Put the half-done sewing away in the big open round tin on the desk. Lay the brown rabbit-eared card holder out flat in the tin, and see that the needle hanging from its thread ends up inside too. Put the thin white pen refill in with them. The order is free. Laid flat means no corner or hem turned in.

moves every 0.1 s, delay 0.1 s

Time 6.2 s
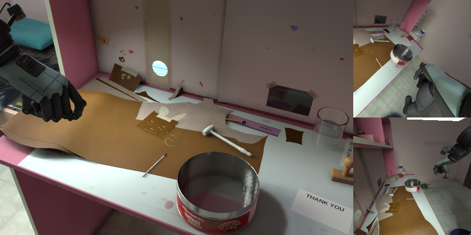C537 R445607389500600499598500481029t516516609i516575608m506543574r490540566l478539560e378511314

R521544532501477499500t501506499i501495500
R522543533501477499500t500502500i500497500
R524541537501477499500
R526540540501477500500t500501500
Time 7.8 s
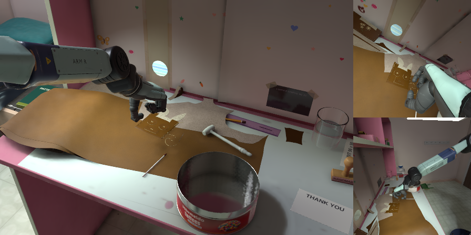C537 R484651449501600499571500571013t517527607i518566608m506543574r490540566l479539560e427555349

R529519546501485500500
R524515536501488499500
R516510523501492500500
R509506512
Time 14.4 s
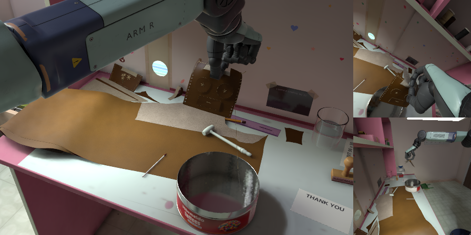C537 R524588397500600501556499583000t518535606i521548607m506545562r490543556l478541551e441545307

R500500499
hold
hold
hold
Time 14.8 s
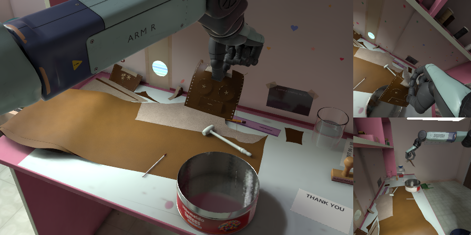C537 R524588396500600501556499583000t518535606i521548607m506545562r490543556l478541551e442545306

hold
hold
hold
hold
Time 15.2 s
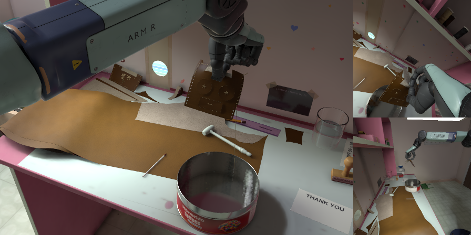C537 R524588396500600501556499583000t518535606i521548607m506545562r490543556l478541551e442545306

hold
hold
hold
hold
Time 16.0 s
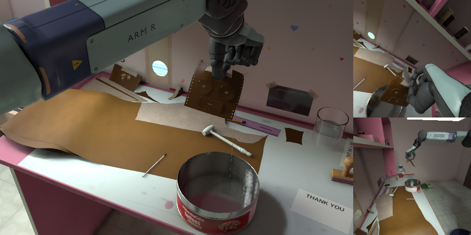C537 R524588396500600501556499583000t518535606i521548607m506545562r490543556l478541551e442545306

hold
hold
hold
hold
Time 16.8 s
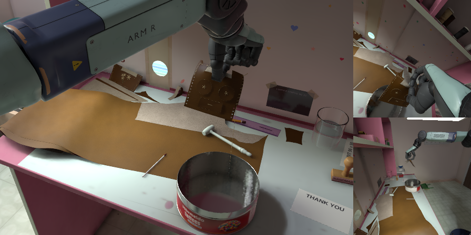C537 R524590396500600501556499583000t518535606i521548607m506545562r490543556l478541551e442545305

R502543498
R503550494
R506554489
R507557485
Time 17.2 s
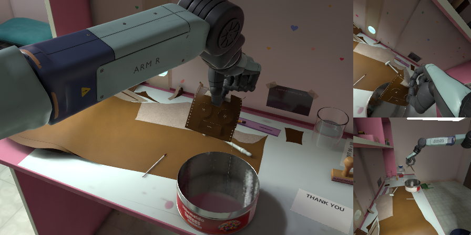C537 R525603395500600501556499583000t518535606i521548607m506545562r490543556l478541551e443547304

R507558484
R504560485e512517485
R501561486e512518487
R497561489e512518489
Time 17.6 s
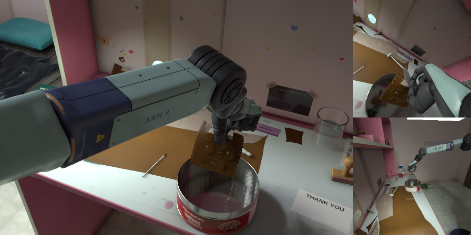C537 R527626389500600501556499583000t518535606i521548607m506545562r490543556l478541551e448553298

R496560491
R496556494
R498550495
R500542499
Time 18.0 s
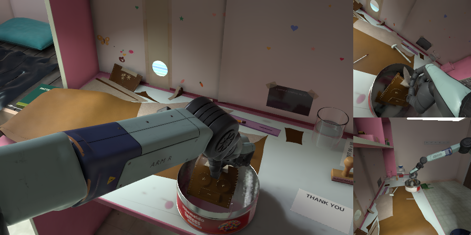C537 R526643387500600501556499583000t518535606i521548607m506545562r490543556l478541551e451558296

R502535503
R504529507
R506526509
R506525509
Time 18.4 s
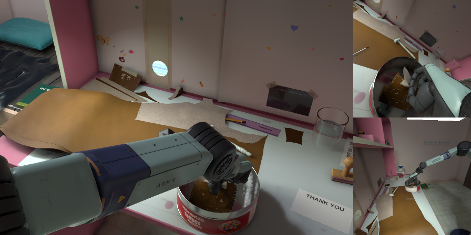C537 R527655388500600501556499583000t518535606i521548607m506545562r490543556l478541551e454564298

R506524509500500499500
R504522507
R503520506
R502517504
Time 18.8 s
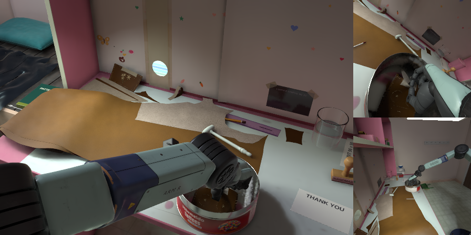C537 R528662391501600501556499583000t518535606i521548607m506545562r490543556l478541551e456570302

R502515503
R502509501
hold
hold
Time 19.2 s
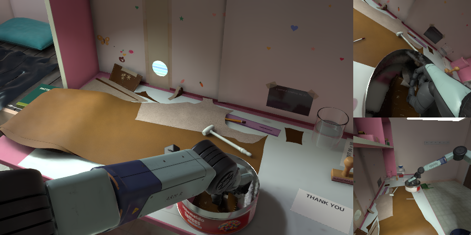C537 R529667391501600501556499583000t518535606i521548607m506545562r490543556l478541551e458573303

hold
hold
Ri499496497m500500501
Rt500500499i499502499m500499505r500498503l500499501
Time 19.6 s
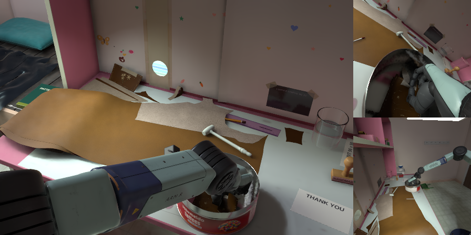C537 R529667391501600501556499583000t518535606i521548607m506545562r490543556l478541551e458574303

Rt500497500i498511500m500498510r500499505l501498506
Rt500496501i498513500r500498506l501498507
Ri498511501m500500506
Ri499505501r500500502l500500503
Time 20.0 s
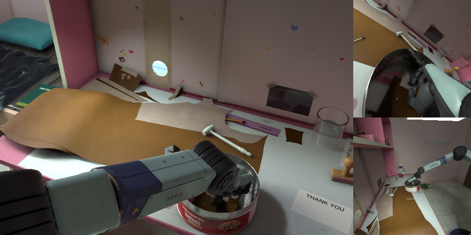C537 R529667391501600501556499583004t517532606i518560607m506543572r490541562l479539557e458574303

Ri500501500r500500502
Rr500500502
Rr500500502
Rr500500502
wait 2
R500491500
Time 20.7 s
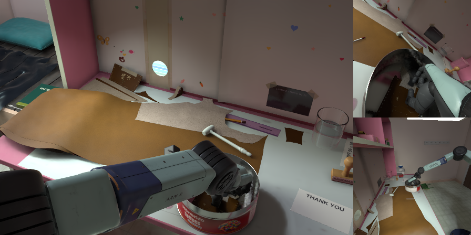C537 R529667391501600501556499583007t517531606i518563608m506544574r490540566l479539559e458574303

R500480500500501500500
R498462501500504500500
R496451502500508500500
R492443505500513500500
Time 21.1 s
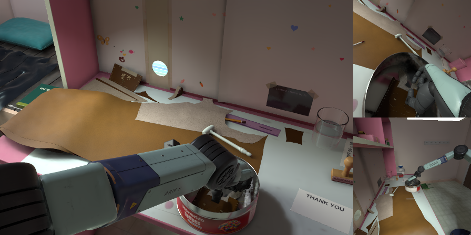C537 R529662391501600501557499582007t517531607i518563608m506544574r490540566l479539559e456570303

R489446507500517500500
R485459509500520500500
R482473510500522500500e464458535
R479486511500523499500e463466541
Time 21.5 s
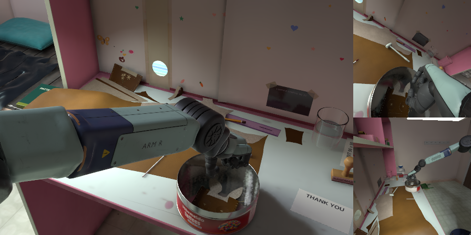C537 R526644393501600501571499571007t517531606i518563608m506544574r490540566l479539559e447553309

R479493512499523499500
R479497512499523499500
R479500512499523499500
R478500512500524499500
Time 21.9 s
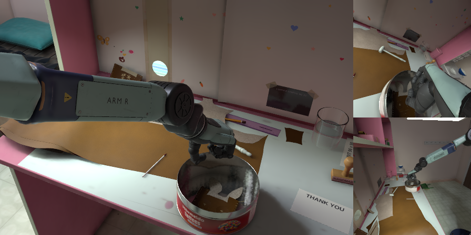C537 R518641398502600500588498547007t517531606i518563608m506544574r490540566l479539559e432541327

R478501512500523499500
R478500513500523499500
R478501513500523499500
R478501513500524499500
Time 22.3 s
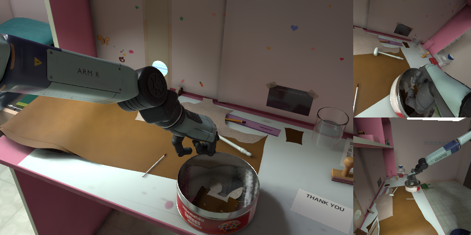C537 R512641401503600500597497525007t517531607i518563608m506544574r490540566l479539559e423540338

R478501512500524499500
R478501512500523499500
R478502512499523500500
R478503513499523500500
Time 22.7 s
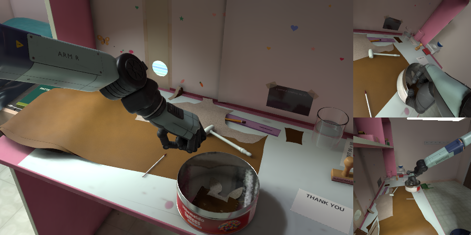C537 R503641406504600500600496494007t517531606i518563608m506544574r490540566l479539559e411542351

R478505513499523500500
R476510513500523499500
R476515513500523499500
R475524514500522499500
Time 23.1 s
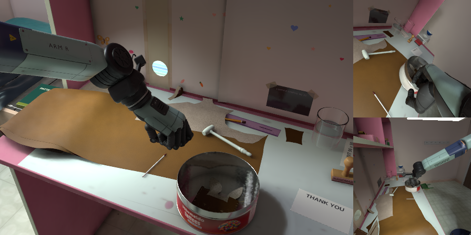C537 R497642410504600499596496471007t517531606i518563608m506544574r490540566l479539559e408545357

R476529514500521500500
R478530513500518500500
R483525509500514500500
R490516506499508500500
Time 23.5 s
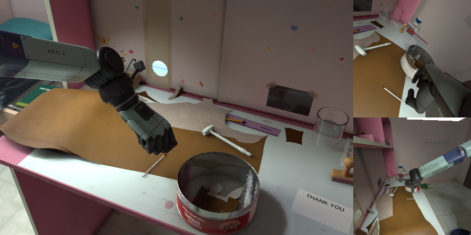C537 R489651414504600498585495448007t517531606i518563608m506544574r490540566l479539559e405554366

hold
R499502501
hold
hold
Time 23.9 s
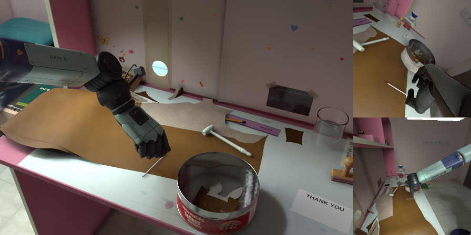C537 R486655416504600497581495442007t517531606i518563608m506544574r490540566l479539559e405558369

R500507501
R501516503
R501526505
R502531506
R501529506
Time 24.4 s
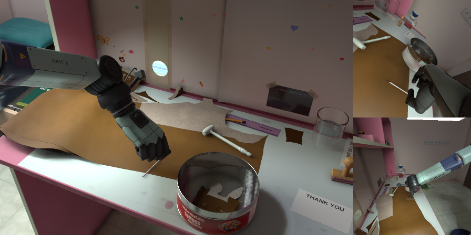C537 R487660417504600497581495442007t517531606i518563608m506544574r490540566l479539559e406563371

R501525504
R500518502
R500513501
hold
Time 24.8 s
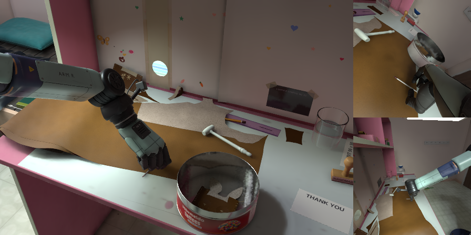C537 R487668418504600497582495442007t517531606i518563608m506544574r490540566l479539559e407567372

R500504500
hold
hold
R500501500500501500500t500505500i500495500
hold
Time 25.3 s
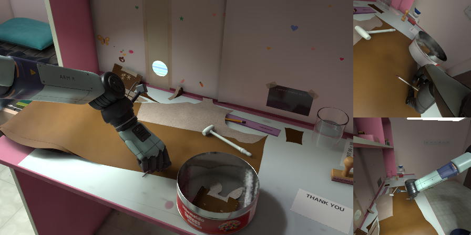C537 R487670418504600497582495442006t517532606i518562608m506544574r490540566l479539559e407568373

Ri500495500
R501501499500500500500i501495500
hold
R500501500t500496500i500495500
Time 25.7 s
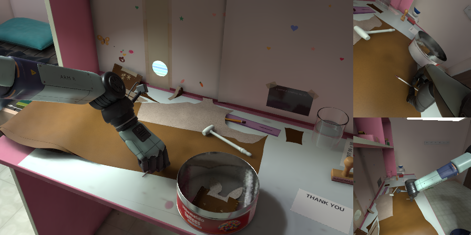C537 R487670418504600497581495442000t517537606i519556608m506544574r490540566l479539559e407568373

Ri500495500
Ri500495500
Ri501495499
Ri501495499
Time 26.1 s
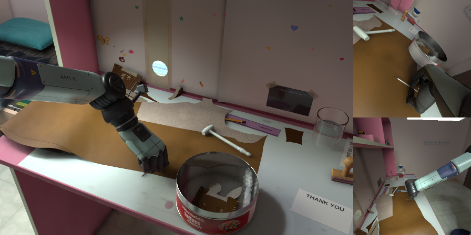C537 R487670418504600497581495442000t517533606i519551608m506544574r490540566l479539559e407568373

Rt500502500i500499499
Rt501505499i501498498m500500497r500500497l500500498
Rt501505499i501498498
Rm500500497r500500497l501500497
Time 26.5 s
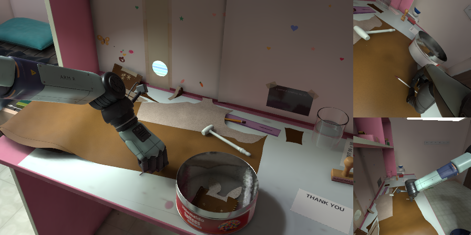C537 R487670418504600497581495442000t517535606i520549607m506544572r490540564l479539558e407568373

Ri500496498m500500497r500500497
Rt500503499m500500497r500500497l501501498
Rm500500497r500500497l500500498
Rt500504499m500500497r500500497l500500498
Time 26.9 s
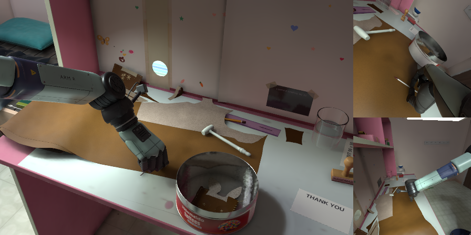C537 R487670418504600497581495442000t517535606i520549607m506544568r490540560l479540555e407568373

R500498500
R500494500m500501498r500501498l500501498
R500488500
R500481500
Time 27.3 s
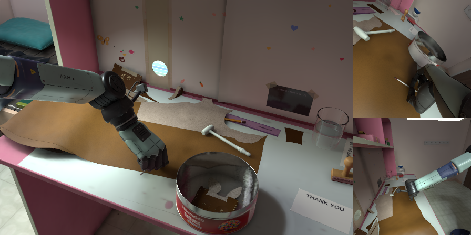C537 R487668418504600497581495442000t517536606i520549607m506545565r490541558l479540552e407567372

R500471500m500500499r499502499l500501500
R500458500
R501446500
R502440498500499500500
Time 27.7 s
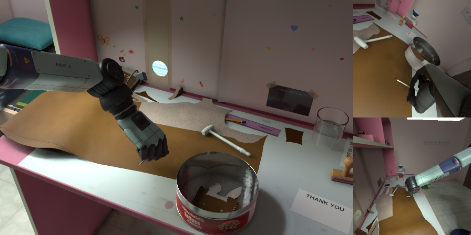C537 R487656418504600497581495442000t517536606i520549607m506545564r490543557l478541552e405560370

R511446491500497500500
R524461479500494500500
R538479468500491500500
R546492461500489500500
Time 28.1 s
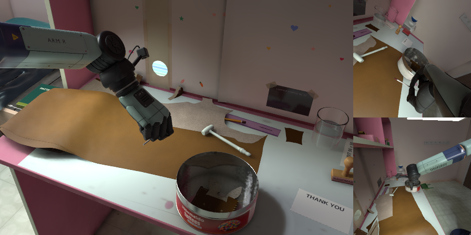C537 R493641413504600497584495446000t517536606i520549607m506545564r490543557l478541552e406551363

R548498459500488500500
R549501459500488500500
R548503459500488500500
R547505460500488500500
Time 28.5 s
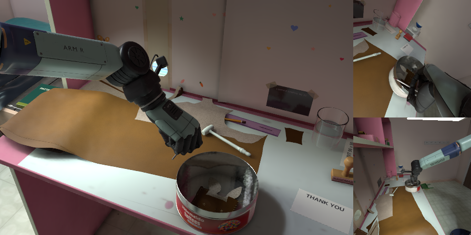C537 R509641399504600498591495459000t517536606i520549607m506545564r490543557l478541552e414548355

R541508465500490500500
R531514474500493499500
R519516484
hold
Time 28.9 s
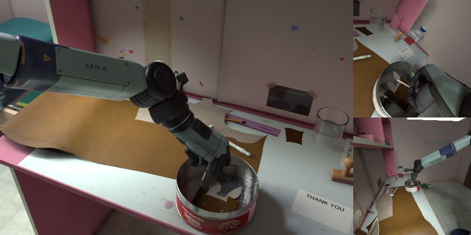C537 R521645389504600498595495468000t517537606i520549607m506545564r490543557l478541552e421549351

R503505497
hold
R500501500
hold
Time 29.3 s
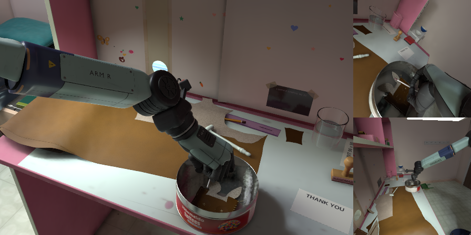C537 R522646388505600498595495468000t517537606i520549607m506545564r490543557l478541552e421549351

R500505500
R500514500
R499526500
R498537499
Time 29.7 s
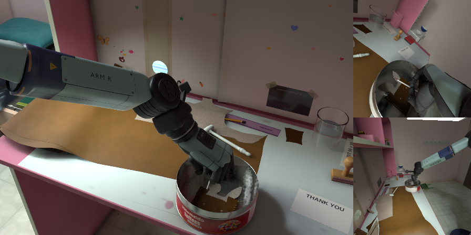C537 R522649388505600498595495468000t517537606i520549607m506545564r490543557l478541552e421550351

R498541499
R498541499
R499534500
R499526500
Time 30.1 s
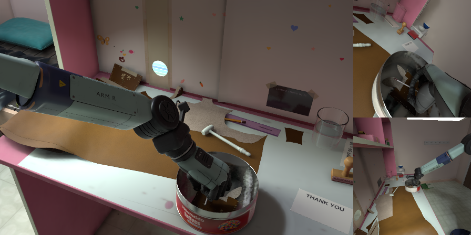C537 R521662388505600498595495468000t517537606i520549607m506545564r490543557l478541552e423556355

R500516500
hold
hold
hold
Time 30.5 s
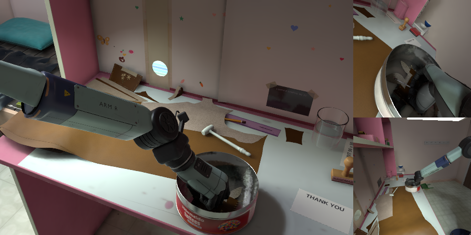C537 R521667388505600498595495468000t517537606i520549607m506545564r490543557l478541552e424560357

hold
Ri500497498
Rt500501499i500499499
Rt500499500i500501500
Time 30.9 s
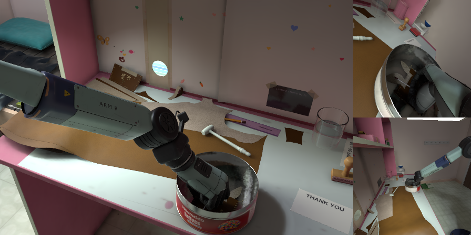C537 R521667388505600498595495468000t517537606i520549607m506545564r490543557l478541552e424560357

Rt500497500i500503501
Rt500495501i500505501
Rt500492501i499513500m500499504r500498503l500498502
Rt500497501m500499507r500498504l500498503
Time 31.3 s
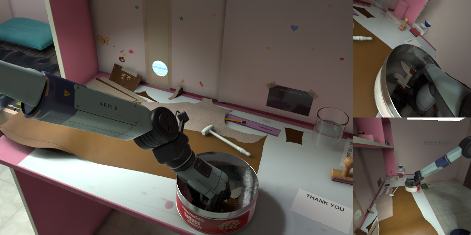C537 R521667388505600498595495468001t517533606i520553608m506544564r490543557l478541552e424560357

Ri498507500m500499507r500499502l500499502
Ri499502500m500500505r500498503l501500502
Rm500500503r500498503
Rl500500502
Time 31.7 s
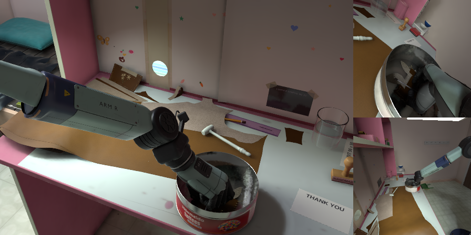C537 R521667388505600498594495468007t517531607i518563608m506543572r490540562l478540556e424560357

Rr500500502l500500502
Rm500500501
Rr500501501l501500502
R500499500t500496500i499505500r500501501
R500493500t499488500i498513500r500501501
R500483500r500501501
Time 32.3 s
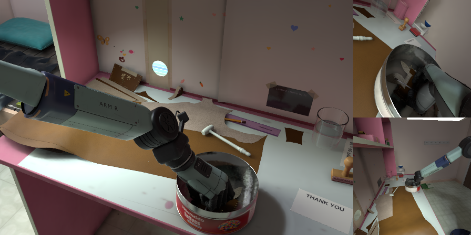C537 R521667388505600498595495468009t517530607i518564608m506543574r490540565l479540559e424560357

R500468500t499492500l500499501e498480487
R500455500e496473483
R500445500e494469480
R500441499e491469480
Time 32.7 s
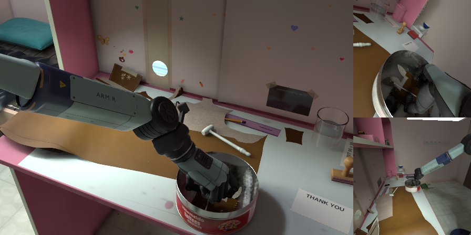C537 R521659388505600498594495468026t516518607i516576608m506543574r490540566l479539560e423555354

R501439494e490469479
R501439490e489469478
R501442483e489470476
R501448479e490472475
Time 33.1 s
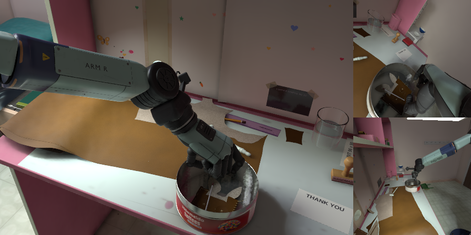C537 R521636386505600498594494468026t516518607i516576608m506543574r490540566l479539560e419542345

R502458478e492477478
R502468482e494483483
R501481489500499501500e496490490
R501491494
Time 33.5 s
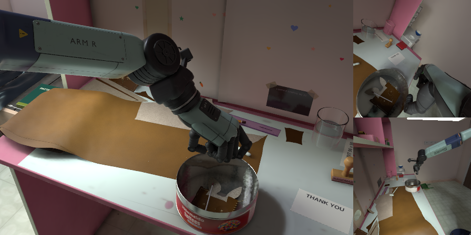C537 R522623380505600498595495468026t516518607i516576608m506543574r490540566l479539560e417536340

hold
hold
R500500500
hold
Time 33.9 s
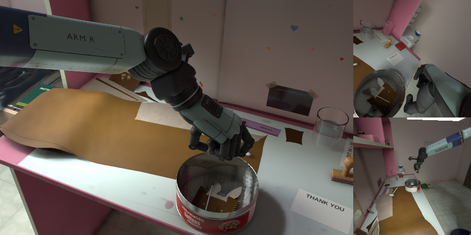C537 R522620378504600498595495469026t516518607i516576608m506543574r490540566l479539560e416535338

hold
hold
hold
hold
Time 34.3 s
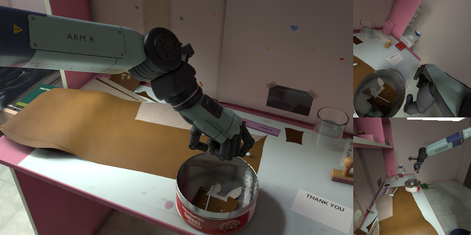C537 R522620378504600498595495468026t516518607i516576608m506543574r490540566l479539560e416535338

hold
hold
hold
hold
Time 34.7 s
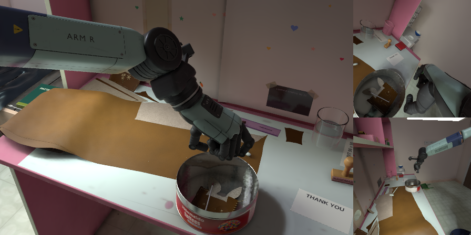C537 R522620378504600498595495469026t516518607i516576608m506543574r490540566l479539560e416535338

done
